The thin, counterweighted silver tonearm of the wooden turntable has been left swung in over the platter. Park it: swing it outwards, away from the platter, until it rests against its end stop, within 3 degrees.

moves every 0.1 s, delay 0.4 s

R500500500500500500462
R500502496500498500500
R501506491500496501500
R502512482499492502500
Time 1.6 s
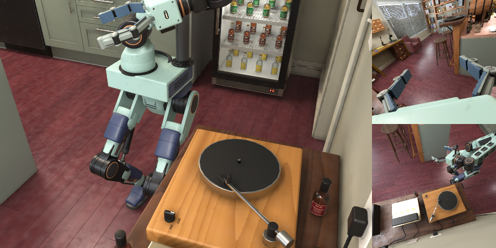C535 R453568440406529483481497598138e512539539

R504517474499487503500
R507519470498484503500
R510519468498483503500e499498502
R513518468498482503500e495496500
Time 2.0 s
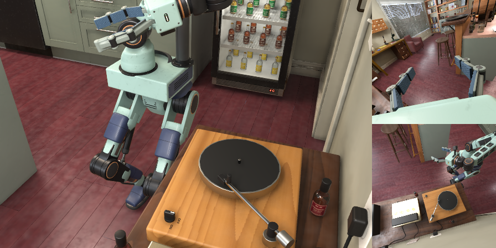C535 R454571436407527477475497597105e513540539

R514518468498482502500
R518517469498482501500
R520515470498482501500e504503501
R522515472498482501500e501501500
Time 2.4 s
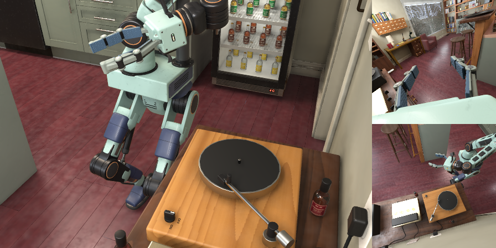C535 R457578424412523457456497590100e514541539

R525515473498482500500e504503500
R527515474499481500500e506505501
R528514476499482501500e506505500
R530513478500482500500e506506499
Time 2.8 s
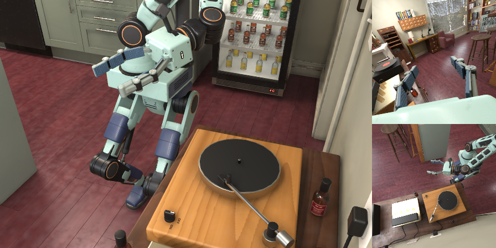C535 R464585411426519436434498575100e515542539

R532514479501482500500e507507500
R533513482502482500500e505506499
R534513483503482500500e502503497
R534513485504483500500e494495494
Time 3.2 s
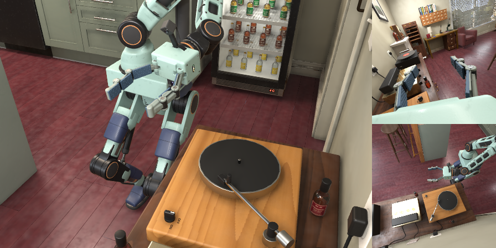C535 R476592401445518418417499556100e517544538

R533515487506483500500e479484488
R534514489507483500500e465474484
R534511491507483500500e462474483
R534510493508484500500e467480485
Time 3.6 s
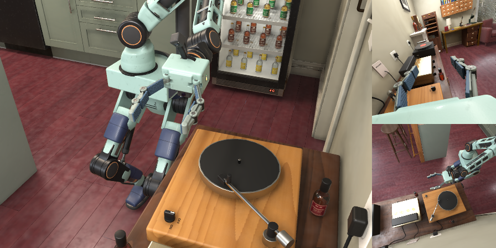C535 R490598393468521408405497532100e520547538

R533511496510485500500
R529511498512485501500
R526511499513486501500
R523512500514488501500
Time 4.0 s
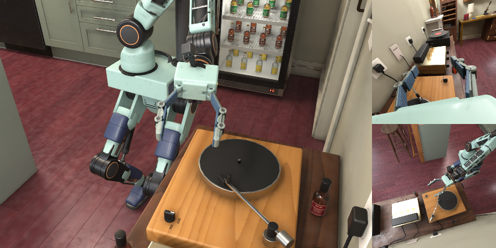C535 R505604389490531405400495509100e509539532

R521512502515489502500
R517512504516489502500e498503491
R514511504517490502500e509509492
R513510505517491502500e517514491
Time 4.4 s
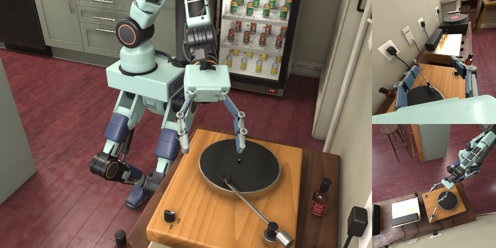C535 R517610388508547412401494487100e499534526

R509510506517493503500e519518488
R505510506517494504500e518521485
R501510506517496504500e515523480
R498508506517497504500e512523478
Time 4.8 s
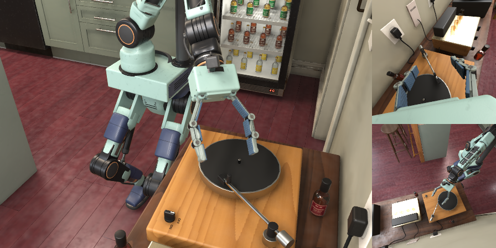C535 R525615390519570431405496470100e501538521

R496506505515498504500e509522477
R495505504512499504500e504518481
R496503504508500503500
R498501502505500501500
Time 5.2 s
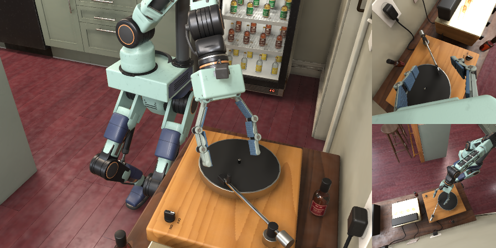C535 R526618392519584449407499464100e506545516

hold
R500501500
hold
R500500500500500500460
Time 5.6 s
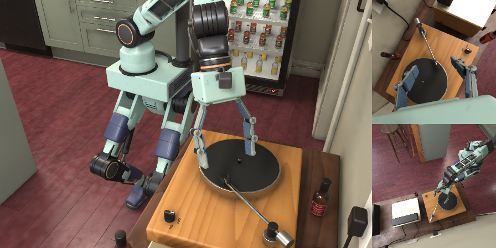C535 R524620394515592463407500462100e509552508

R501503499500500500460
R501508497500500500460
R502514494500500500460
R503517492499500500460
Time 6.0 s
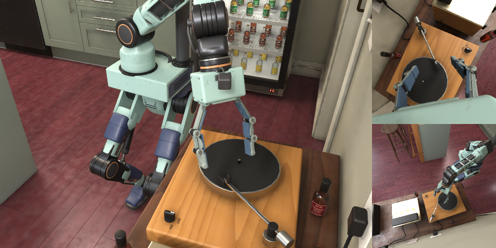C535 R524620394515592464407500462100e508553507

R503516493499500500460
R502511496500500500463
R501506498
hold
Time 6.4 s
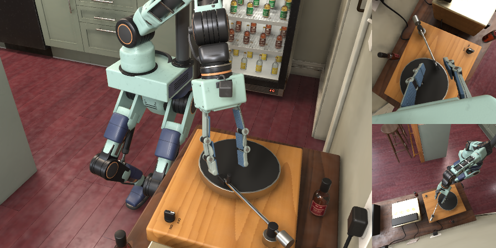C535 R525624392515592464407500462052e509555505

R497501497500498500500
R492501494500496500500
R487501489500493500497
R484501486500491500500
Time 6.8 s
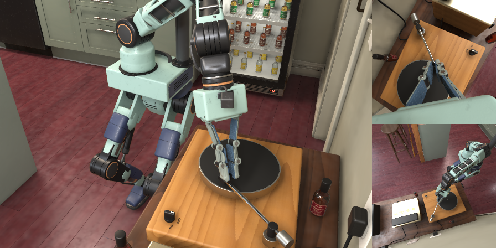C535 R525628390515592464407500462010e510557503

R482501483499490500500e487508481
R484501483499489500500e487511480
R486501482500490500500e483513477
R487501480500490500500e479515474
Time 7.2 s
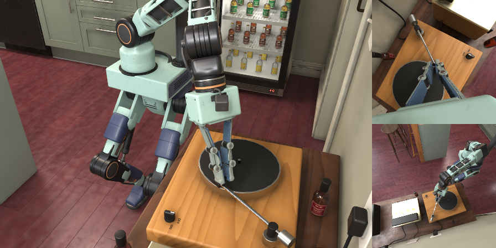C535 R521628387517592465411500455010e507558500

R488501479500490500500e478519474
R490501480500490500500e478523476
R493502484500492500500
R496502488500495500500
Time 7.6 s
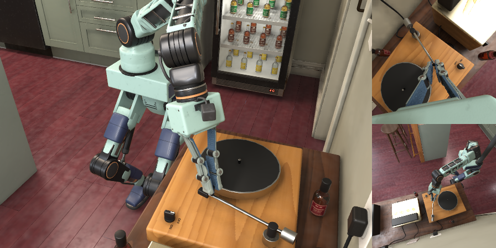C535 R515628380523592468419500442010e500562491

R498502493500497500500
hold
hold
R500501500500501500540
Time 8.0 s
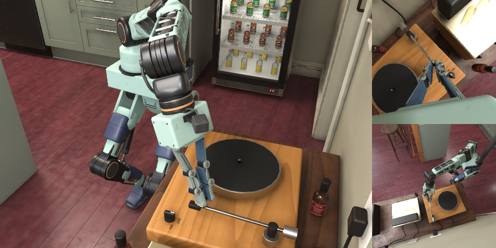C535 R510628372527592472428500431010e489572479

R500500500500501500540
R500498501500500500540
R499495502500500500540
R498494502500500500540
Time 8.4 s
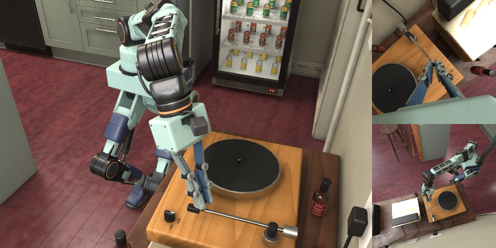C535 R510628371528592472429500430010e487573478

R497488504500500500540
R494479506500500501540
R490467510500500501540
R488460512500500500540
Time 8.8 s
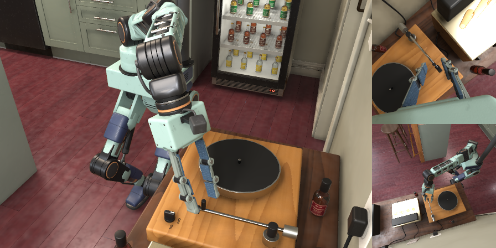C535 R510626371528592472429500430061e488572478

R488460513500500500535
R490468511
R494483506
R498494501
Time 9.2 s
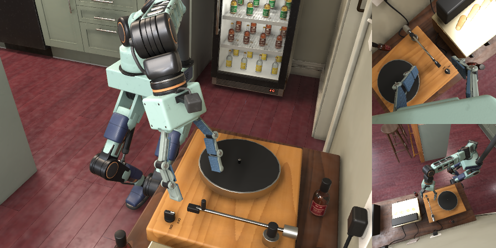C535 R507616374527592472429500430111e487568480

hold
hold
hold
hold
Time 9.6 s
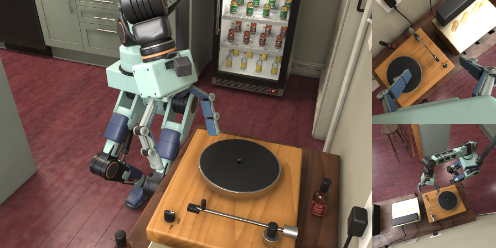C535 R503605378527592472429500430138e485561483

hold
hold
hold
hold
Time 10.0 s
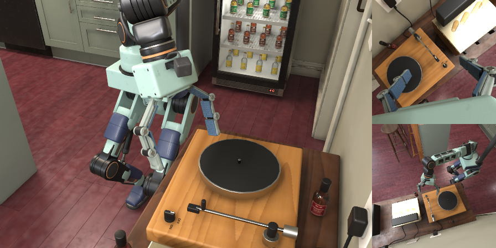C535 R503605378527592472429500430138e484562483

hold
hold
hold
hold
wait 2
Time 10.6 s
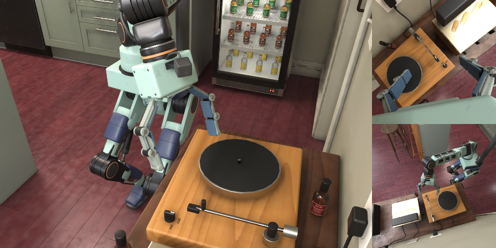C535 R503605378527592472429500430138e484562483

hold
hold
hold
hold
hold
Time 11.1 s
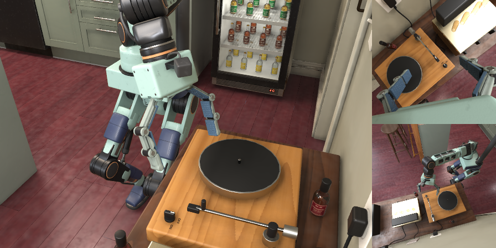C535 R503605378527592472429500430138e484562483

done
